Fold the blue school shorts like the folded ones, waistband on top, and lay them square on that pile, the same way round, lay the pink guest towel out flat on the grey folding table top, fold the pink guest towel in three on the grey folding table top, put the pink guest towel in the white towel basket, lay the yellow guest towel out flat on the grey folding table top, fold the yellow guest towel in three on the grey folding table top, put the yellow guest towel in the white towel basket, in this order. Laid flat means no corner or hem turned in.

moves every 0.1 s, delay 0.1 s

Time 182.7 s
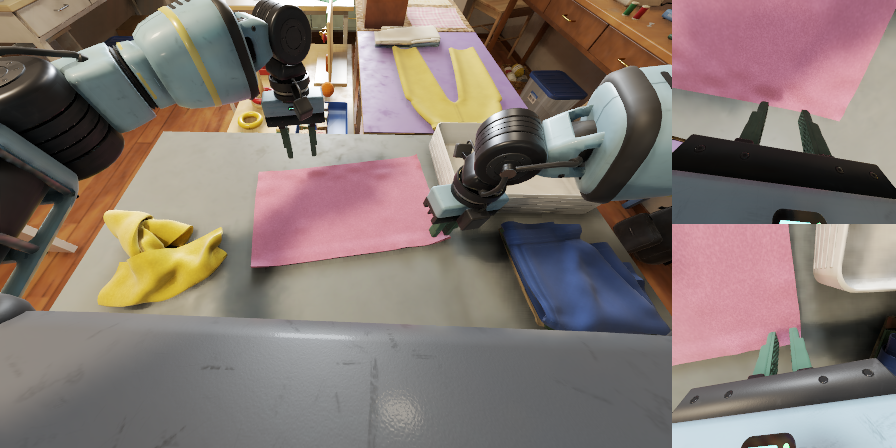C559 R554602305500600500599500516016e618517274 L481588349501599490401500488042e424536302

R500505498
R501506497
R502505497
R501504498
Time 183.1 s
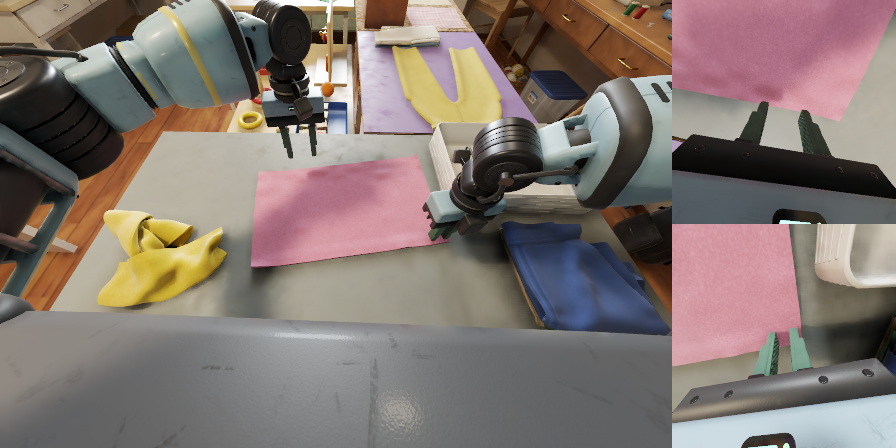C559 R554605304500600500599500516016e619518275 L481588349501599490401500488042e424536302

hold
R500500500
hold
hold
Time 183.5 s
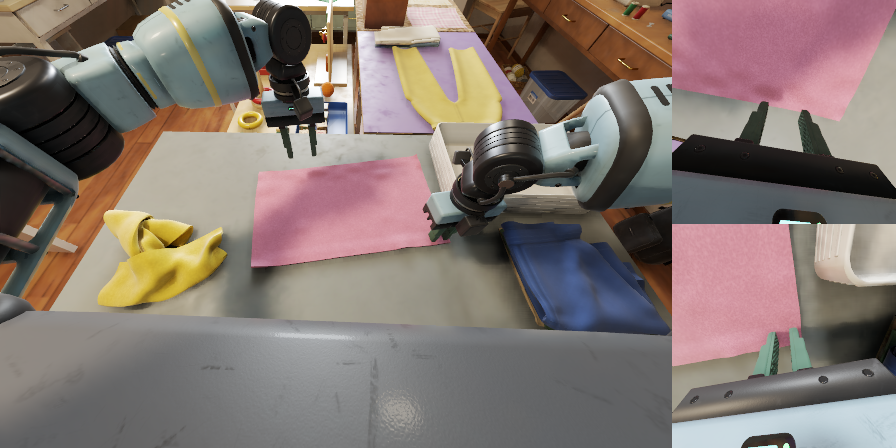C559 R554605304500600500599500516016e619519274 L481589349501599490401500488042e424536302

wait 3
R500489500499501500526
R499478500
R497476500501500500500
R494480499502500500500
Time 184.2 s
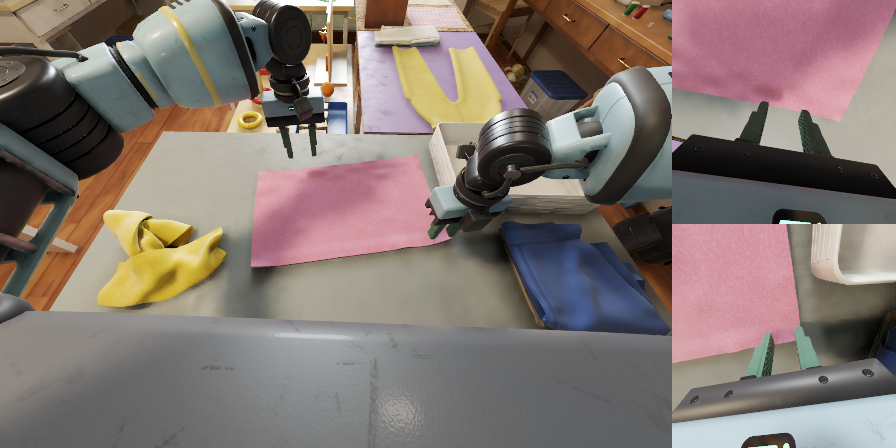C559 R554600304500600499599500515036e619517273 L481589349501599490401500488042e424536302

R485482498504500501500
R474483497505501501500
R464485494505501500500e475483515
R457487493505500500500e467482519
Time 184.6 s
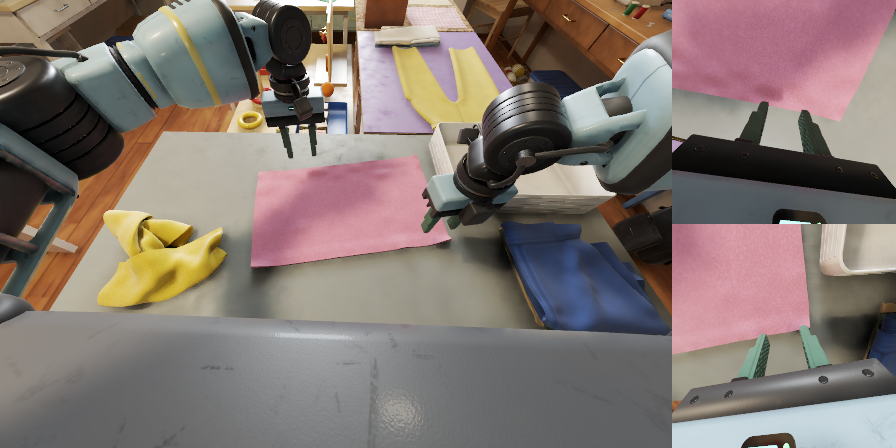C559 R548592303499600505599500515042e617512274 L481588349501599490401500488042e423536302

R453490493505500501500e463485520
R454495493505501501500e461489520
R456497494505501501500e460491518
R459499495504501501500e462493515
